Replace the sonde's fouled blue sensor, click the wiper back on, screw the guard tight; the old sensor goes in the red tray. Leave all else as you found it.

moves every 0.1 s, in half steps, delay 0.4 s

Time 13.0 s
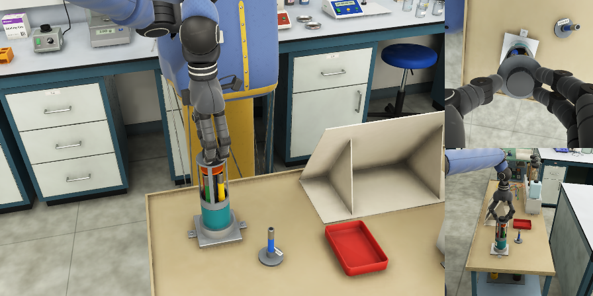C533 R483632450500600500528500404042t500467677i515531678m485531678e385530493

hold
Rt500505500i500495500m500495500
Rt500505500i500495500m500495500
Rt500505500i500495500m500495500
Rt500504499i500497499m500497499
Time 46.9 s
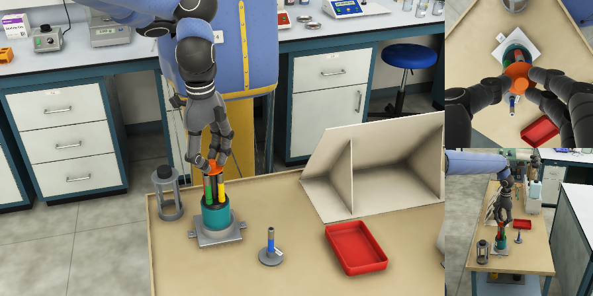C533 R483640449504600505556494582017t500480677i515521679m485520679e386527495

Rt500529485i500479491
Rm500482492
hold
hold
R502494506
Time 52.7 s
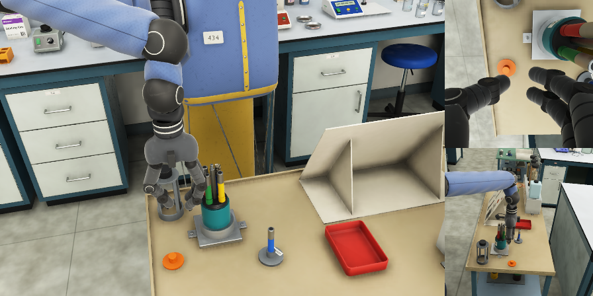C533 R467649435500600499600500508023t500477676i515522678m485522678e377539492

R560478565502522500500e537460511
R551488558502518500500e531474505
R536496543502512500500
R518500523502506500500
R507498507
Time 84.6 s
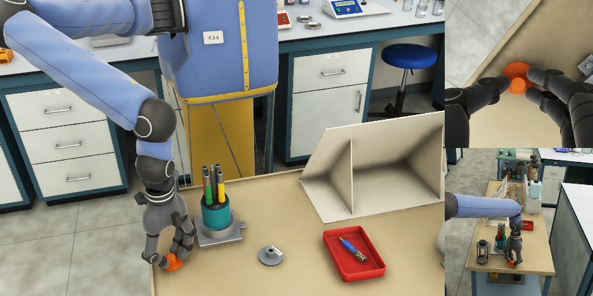C533 R457689423500600500564500577021t500476677i515519677m485519677e377562484

Rt500512496i500492497m500492497
Rt500524491i500484493m500483494
Rt500531485i500477489m500477490
R500486504t500523489i500482492m500481492
R502462504500498500500t500523489i500481492m500480492
R507438507500492500500t500523489m500480491
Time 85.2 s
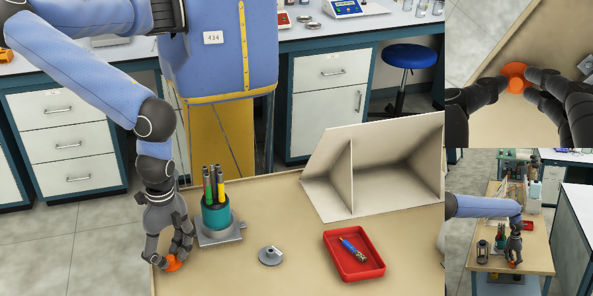C533 R457689423500600500564500577012t500479676i515513677m485514677e377562484

R511420513500486500500t500524488i500481491
R515406517500478500500e503450516
R520396518500472500500e507442517
R522394520500470502500e511442517
R522396524500470502500e513446517
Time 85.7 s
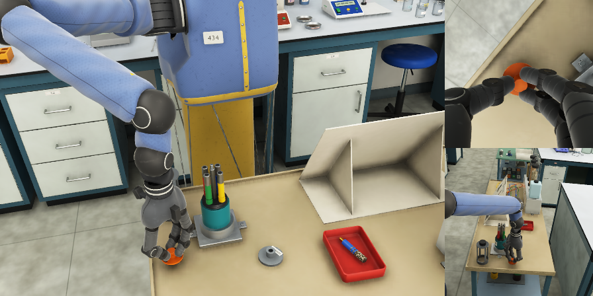C533 R458681424500600500561500579005t500483674i515510676m485511677e375556486

R527404530502470502500e515448517
R535410535502470500500e526434520
R544420540502470500500e534424523
R550430550500470502500e534438519
R557442555500470502500e531458511
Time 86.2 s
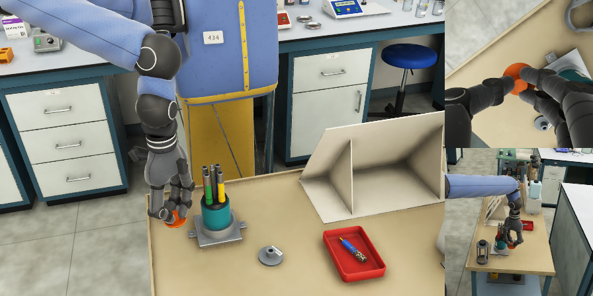C533 R463654429500600499539501592005t500483674i515510676m485511677e377540492

R559456559502472500500e529470508
R555468556502476500500
R544478546500482500500
R531486532500488500500
hold
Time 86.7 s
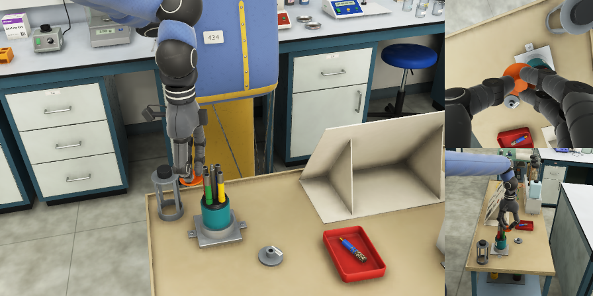C533 R475636441500600499512501599004t500483674i515510676m485511677e385524497

hold
Rt500523489m500479490
R502498502502500500500
R502496504
hold
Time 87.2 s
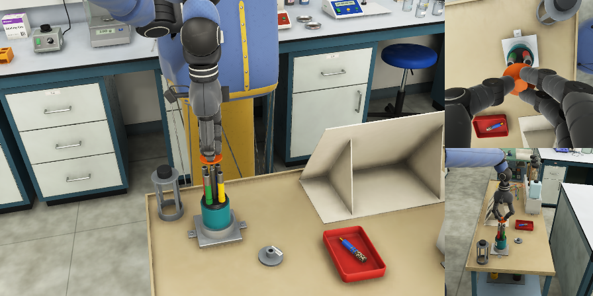C533 R483632449500600499499501600004t500484674i515510676m485511677e388522497

R500502504
R500514504502500498500
R500522504
R500522504502500498500
R502520504
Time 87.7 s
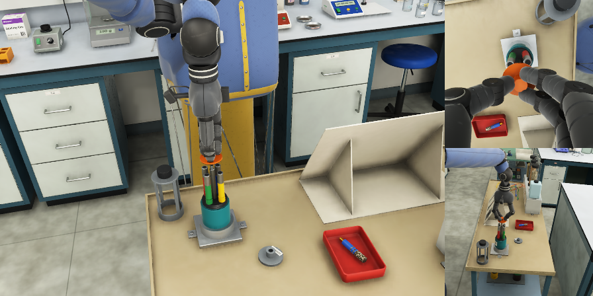C533 R483632449500600500499500600004t500483674i515510676m485511677e388522497

R502518504
R502516504
hold
hold
hold
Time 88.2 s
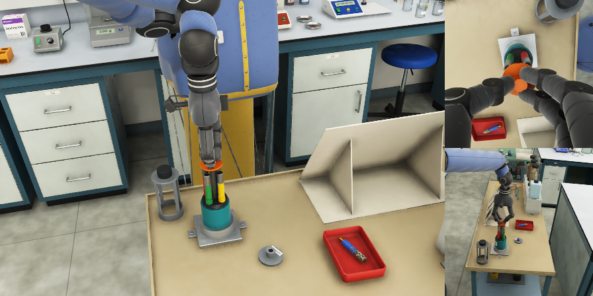C533 R483638449502600502499498600004t500483674i515510676m485511677e387526495

R500506504
R500512504
R500516504
R502518504
R500518504t500524488m500481491
R500516504
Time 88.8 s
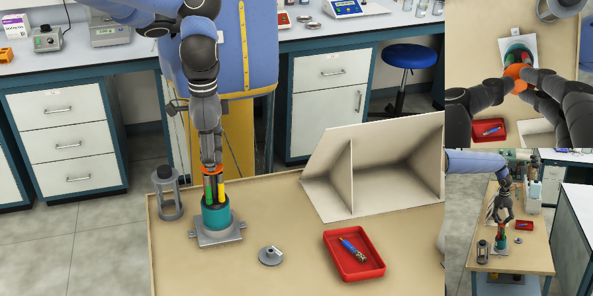C533 R483640449502600501499499600004t500483674i515510676m485511676e387527495

R500510504e502502498
R501504506
R501496506
R501492506
hold
hold
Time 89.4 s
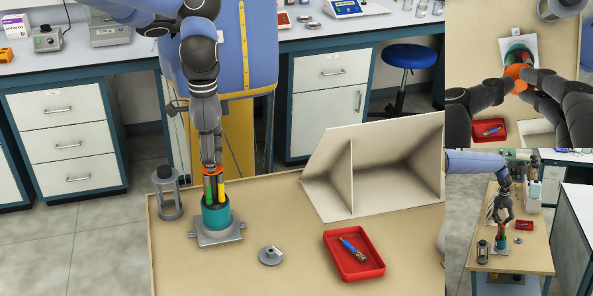C533 R483640449501600501499499600004t500484674i515510676m485511676e387526495

R500492504t500513495i500491496m500490496
Rt500501500i500499500m500499500
Rt500499500i500501500m500501500
Rt500498500i500503500m500502500
R502494504t500497499i500504499m500503499
Rt500492500i500512500m500512500
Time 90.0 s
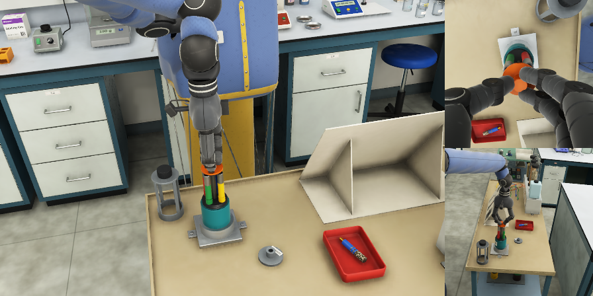C533 R483640449501600502499498600005t500483675i515510676m485511677e387526495

Rt500483500i500521501m500521500
Rt500487501i500517502m500517501
Rt500494501i500510501m500510501
hold
R500486502
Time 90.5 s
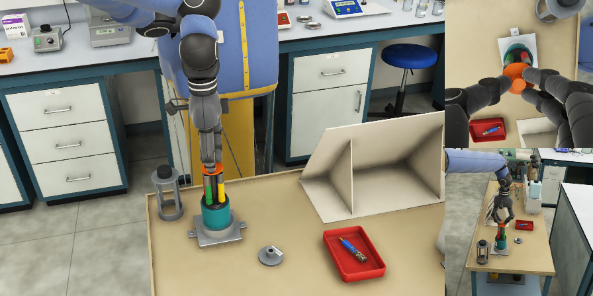C533 R483639450502600502499498600021t500475675i515518676m485519677e387526495

R500464502
R497450506498494500500
R491452511498482500500
R477464518500468500500
R462476525500454502500e468482527
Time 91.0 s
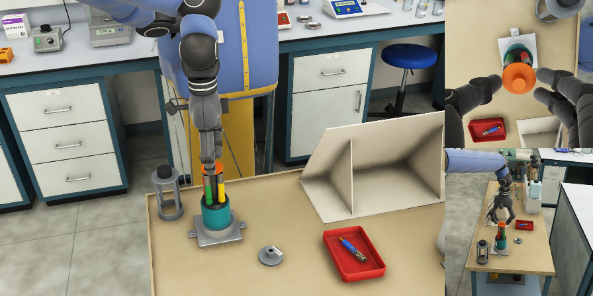C533 R483637450501600502499498600043t500466676i515532678m485532678e387524496

R452486530498446502500e459486532
R449492532498444500500e452492530
R449500534500444500500e450498528
R451502534500446502500
R451508532500446502500
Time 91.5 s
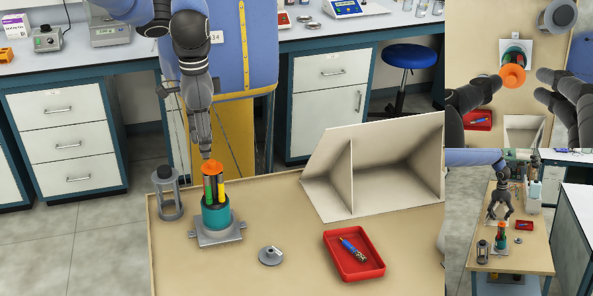C533 R475628454501600501467500594043t500466676i515532678m485532678e380519503

R454512530500444502500
R454520528500444502500
R458526528498444502500e457514520
R462530527498448500500e461516517
R470536523500456500500e469518509
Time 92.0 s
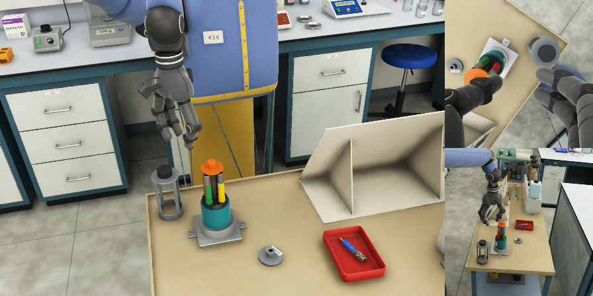C533 R462630463501600500424500565043t500466676i515532678m485532678e367519511

R479540516500468502500
R491544509500484502500
R498534504
R500514502
hold
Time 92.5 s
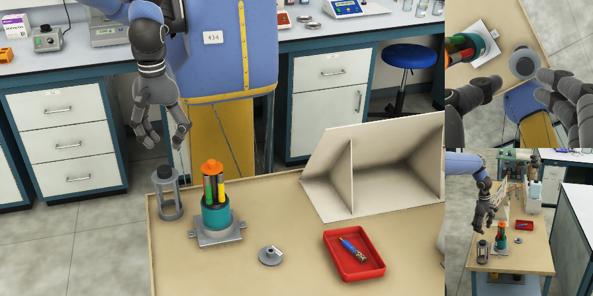C533 R453638468500600500404500529043t500466676i515532678m485532678e358523514

hold
hold
R502518502
R502540502
R500548502
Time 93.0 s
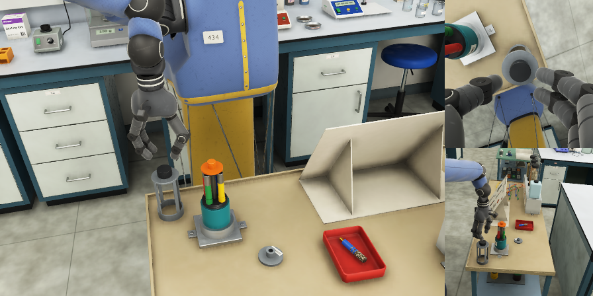C533 R452644468500600500403500525043t500466676i515532678m485532678e358525512

R500542502e490538481
R502534504e486544481
R502524504e487540485
R502512504e489526491
R502502504e492512497
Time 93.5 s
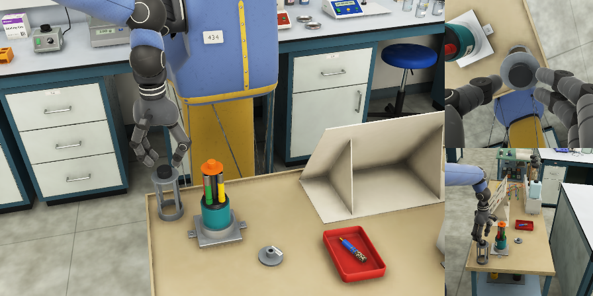C533 R451652468500600500403500526043t500466676i515532678m485532678e358531508

hold
hold
Rt500503500i500497500m500496500
Rt500504500i500496500m500495500
Rt500504500m500495500
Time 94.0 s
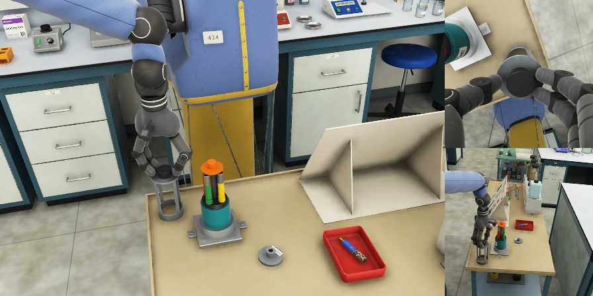C533 R452657469500600500403500526043t500466676i515532678m485532678e357536506

Rt500504500i500496500m500495500
Rt500504500i500496500m500495500
Rt500504500i500496500m500495500
Rt500499500i500496500m500495500
Rt500505498i500497499m500496498
Rt500517494i500488496m500488495
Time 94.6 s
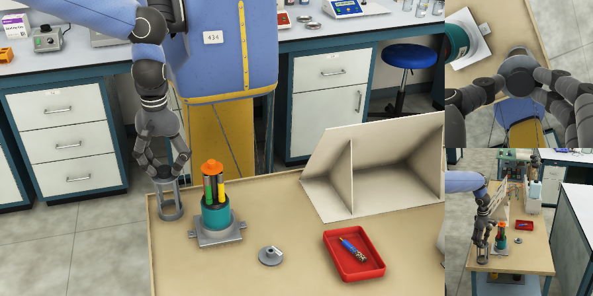C533 R452657469500600500403500526033t500471676i515527678m485526678e357536506

Rt500529488i500481493m500480492
R502494502t500530487i500479492m500478491
R502476502500498500500i500478492m500477492
R502456502500496500500
R506442501500490500500m500477491
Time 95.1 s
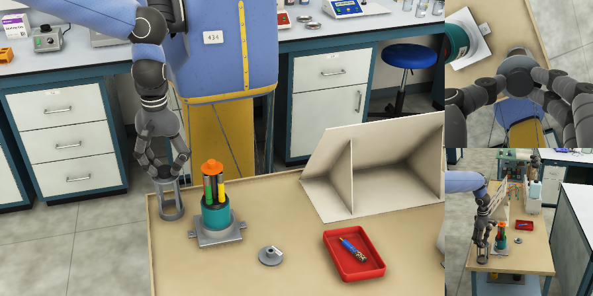C533 R452657469500600500403500526027t500474676i515524677m485523677e357536506

R510438499500482500500e503472516
R514434495500474500500e509466517
R516430495500470500500e511466515
R516428495500468502500e513464515
R514428495500468502500
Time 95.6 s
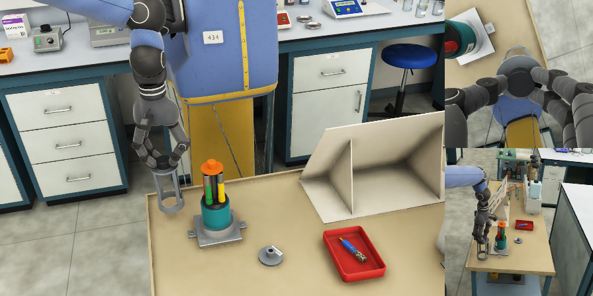C533 R452647468500600500402500518026t500475675i515524677m485523678e357531510

R514428495500468500500
R516428495500468500500
R516428497500468502500e519464514
R518428496500468502500e521460516
R520432494500468500500e526454522
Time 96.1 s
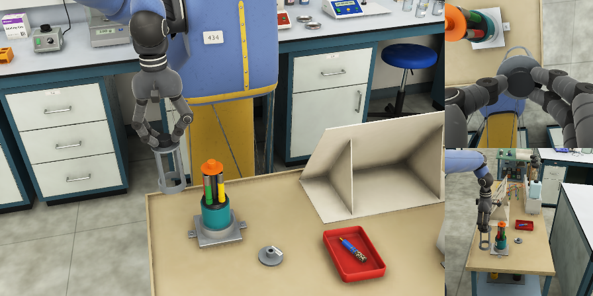C533 R456628466500600500401500489026t500475675i515524677m485523678e360521514

R521436492500468500500e535442531
R525442488500468500500e542446525
R531448485500468502500
R539458481500468502500
R546466478498468500500
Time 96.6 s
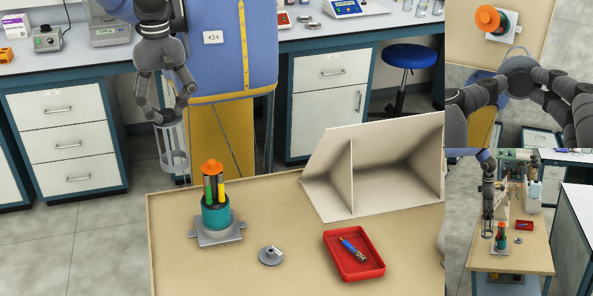C533 R460611464500600500409500460026t500475675i515524677m485523678e367508520

R552474476500470500500
R554480473500470500500
R558484473500468500500
R556488473498470500500
R546490478498478500500
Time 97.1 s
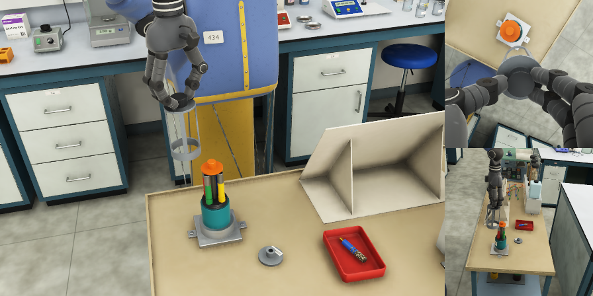C533 R472600457500600500426500433026t500475675i515524677m485523678e381499520

R533492487498486498500e531496491
R516494495500492498500
hold
hold
R502498504498500500500
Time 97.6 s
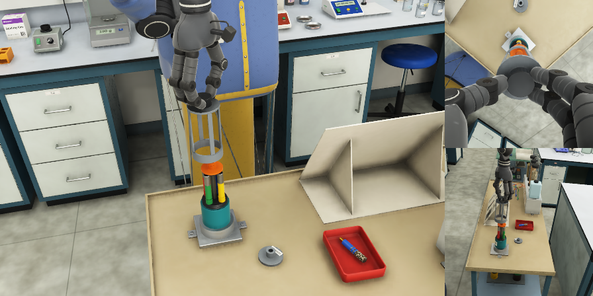C533 R483598451499600500441500419026t500475675i515524677m485523678e395496517

hold
hold
R502506504498500500500
R500516502496500500500
R500526502
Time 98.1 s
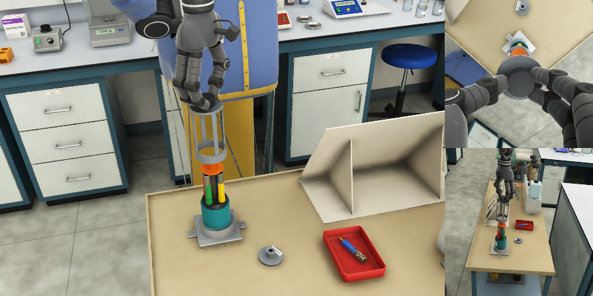C533 R484598450500600500443500418026t500475675i515524677m485523678e395496517

R500528504
R502528504
R502526502
R502524504
R502520504
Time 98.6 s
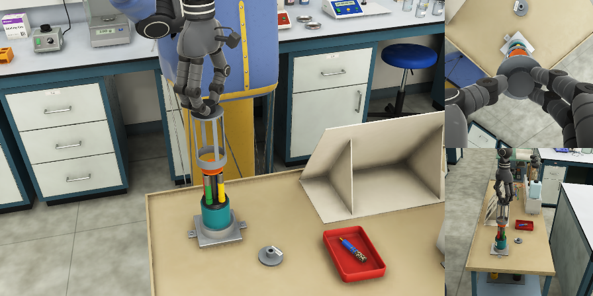C533 R484604450500600498443498418026t500475675i515524677m485523678e394498515

R502510504
hold
hold
R502518502
R502540502
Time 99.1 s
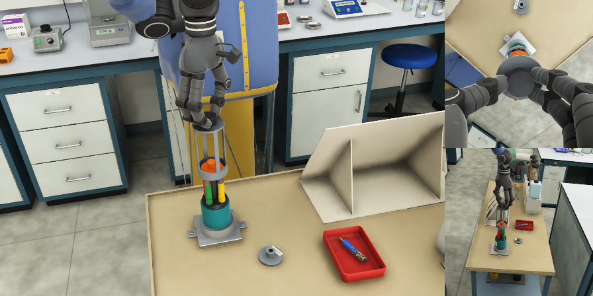C533 R484610450500600498443498418026t500475675i515524677m485523678e393501512

R500554502e498524478
R500554502
R502546504t500527488i500477491
R502538504
R500530504
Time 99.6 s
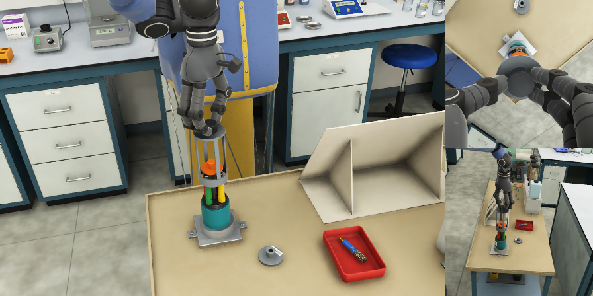C533 R484618450500600498442498418026t500475675i515524677m485523678e393504509

R500522502
R500516502
R502516504500506500500
R502508502500542500500e492530479
R504500502500580500500
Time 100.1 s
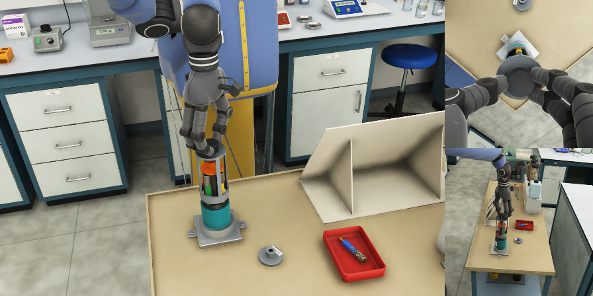C533 R484628450500600498443498418026t500475675i515524677m485523678e393509505

R504502500500598500500
R504500500500600500500
R502500500500600500500e495524484
R502500500500602500500
R502500500500602500500
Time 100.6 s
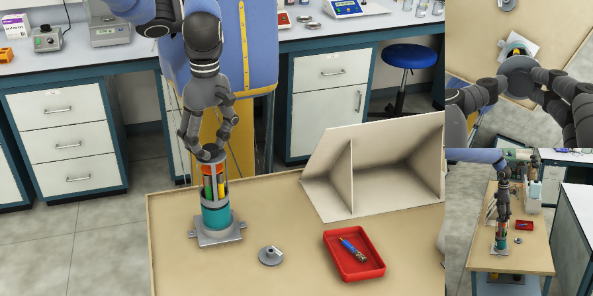C533 R484630450499600499411498454026t500475675i515524677m485523677e391515501

R500500500500600500500e493526485
R500500500498602500500
R500500502498602500500e493524487
R500500502500600500500
R498500502500600500500e491526487
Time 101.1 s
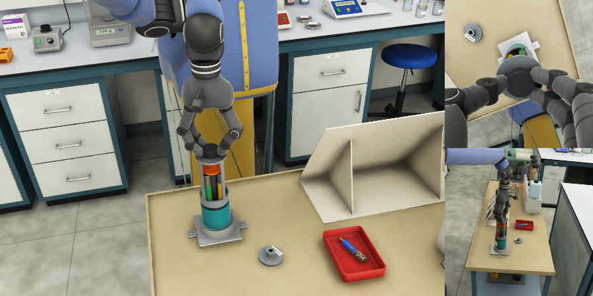C533 R484630450498600500410498544026t500475675i515524677m485523677e390521497

R498500502500602500500
R498500502500600500500e487524491
R498500504500598500500
R498500504500596500500e490514495
R498500504500592500500e492506499
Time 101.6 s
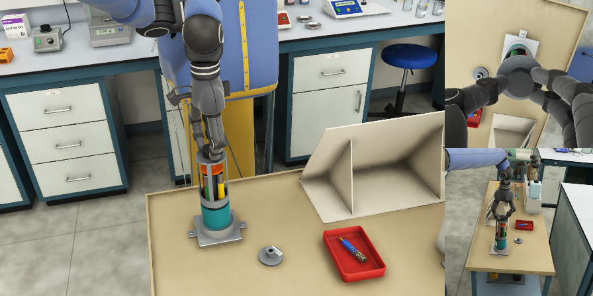C533 R484631449499600501482499598026t500475675i515524677m485523677e388527494

R499500506500590500500
R499500506500590500500e490516495
R501500506500588500500e497492506
R501500506500590500500e499488508
R501500506500594500500
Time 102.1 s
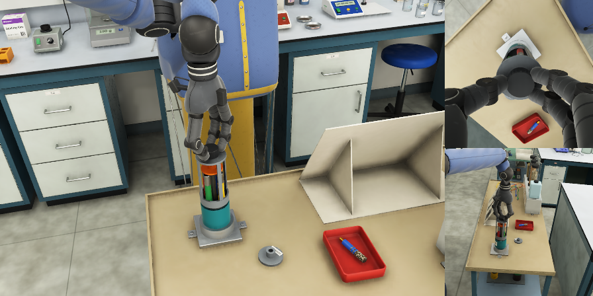C533 R483631449500600502564499577026t500475675i515524677m485523677e385530494

R501500506500594498500e489520493
R501500506500592498500
R502500506500590500500e496508496
R502500506502588500500e504486506
R504500506500588500500e502490506
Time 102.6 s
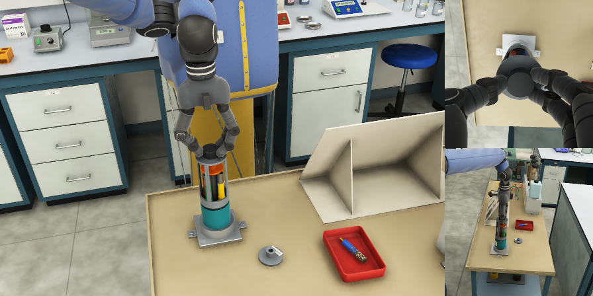C533 R483631450502600500600498503026t500475675i515524677m485523677e384530494

R502500506500590500500
R502500506500592498500e495518492
R504500504500590498500
R504500504500560500500
R502500504500524500500
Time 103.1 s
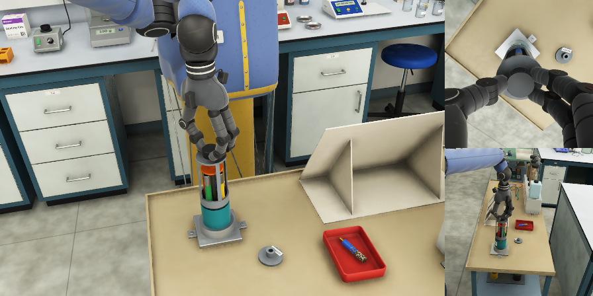C533 R483631450501600499570498428026t500475675i515524677m485523677e384529495

hold
hold
Rt500522492i500481494m500481494
Rt500508498i500493498m500493498
Rt500499500i500501500m500501500
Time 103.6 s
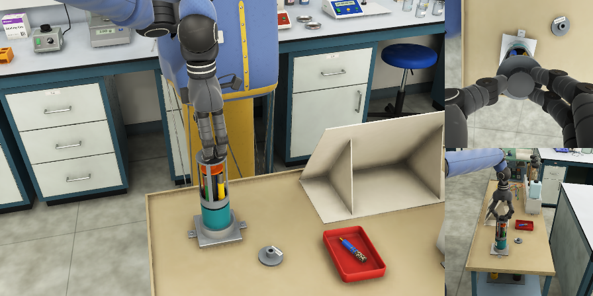C533 R483631450501600498531498405027t500475675i515525677m485523678e383531494

Rt500498500i500502500m500502500
Rt500497500i500503500m500503500
Rt500497500i500503500m500503500
Rt500497500i500503500m500503500
Rt500497500
R502498504500496500500t500497500i500501500m500501500e502496502
R502490504500478502500e511476509
R502482502502454504500t500497501e515470511
R502484502502430502500t500499501m500503500e513478509
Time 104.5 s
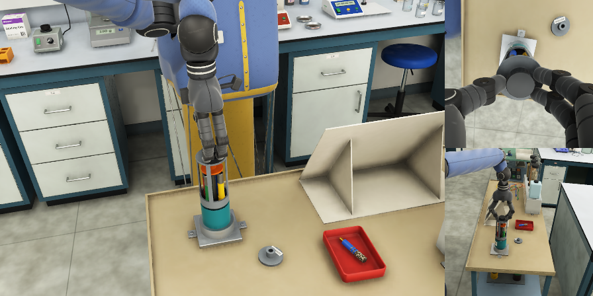C533 R483631450501600499532498405035t500471675i515529678m485528678e383531493

R500492502500412502500t500499501i500501500e505486508
R500496500500404500500e504488506
R500496500500402500500
R502496502500402500500i500501500e505486508
R502498502498402500500t500499500
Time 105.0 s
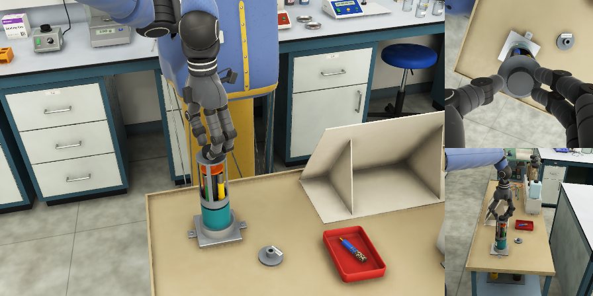C533 R483629450500600500579500438039t500468676i515530678m485530678e386525496

R502498502498402500500e509484507
R500496500498402502500
R502496500500402502500e511482507
R502498502500402500500
R504498502500402500500e509484509
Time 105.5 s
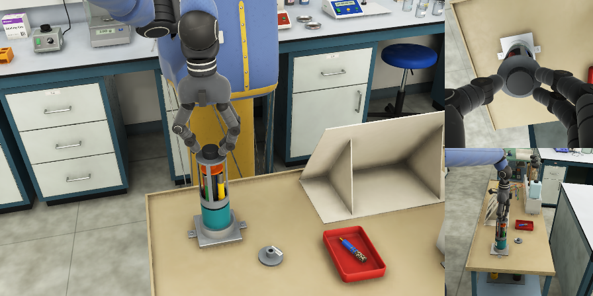C533 R483629450500600500599500516041t500467676i515531678m485531678e388520499

R502496502500402500500
R504496502500402500500e513480511
R502498502498404500500
R502498504498402500500
R502498504500402500500e513480511
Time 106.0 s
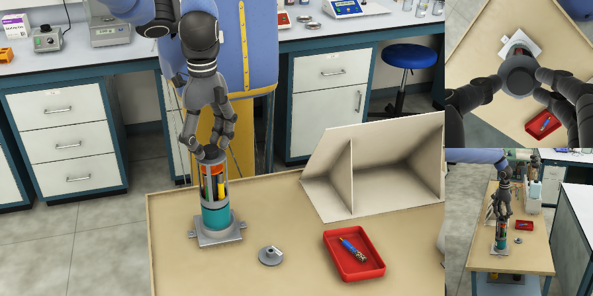C533 R483629449500600500548500588041t500467676i515531678m485531678e390515502

R504496504500402500500
R504496504498402500500
R502498504498402500500e515480511
R502498504500402500500
R502498506500400500500
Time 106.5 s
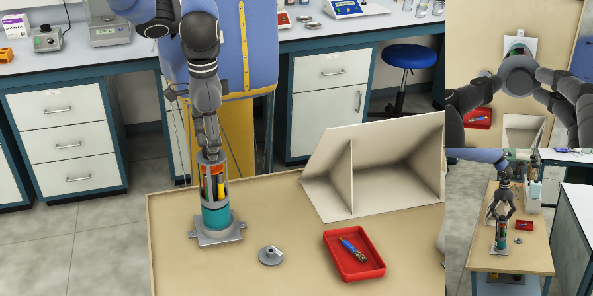C533 R484629449500600500460500592041t500467676i515531678m485531678e394508505

R502502506500398500500e517480513
R500504504500398500500
R502502504498402500500
R500500504498436500500
R500498502500476500500
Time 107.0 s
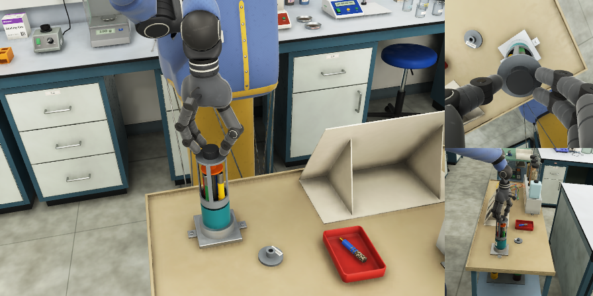C533 R484630450500600500403500522041t500467676i515531678m485531678e398502509

hold
hold
Rt500502500i500498500m500498500
Rt500504500i500496500m500496500
hold
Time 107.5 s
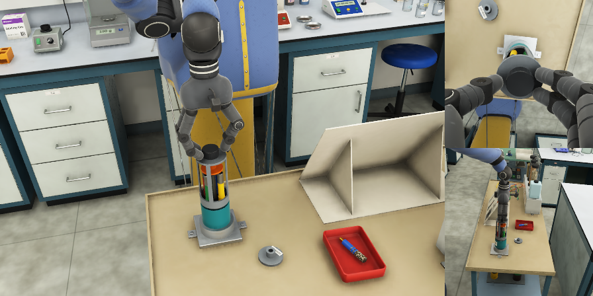C533 R484631450500600500403500475041t500467676i515531678m485531678e401499511

Rt500504500i500496500m500496500
Rt500504500i500496500m500496500
Rm500496500
Rt500499500i500501500m500496500
Rt500508497i500494498m500494498
